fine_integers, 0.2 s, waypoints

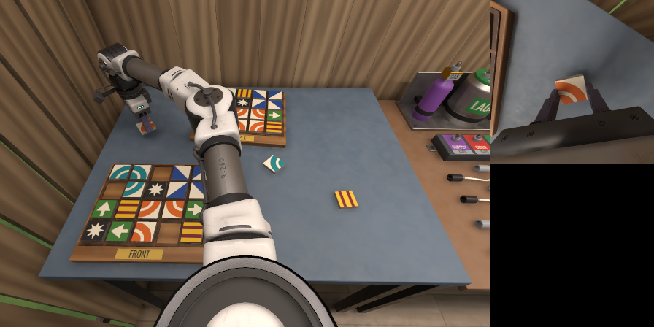R 837 334 52, 1 0 -100, 79 61 1, 49. Base. Head 0 52. Camera 245 0 595, 62 0 -79, 0 -100 0
83674,33379,5216,13857,28058,88,4917,0,0,0,14,9070

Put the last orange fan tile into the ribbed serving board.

80147,31970,7039,14952,27582,20,3935,20,4,0,9,9080
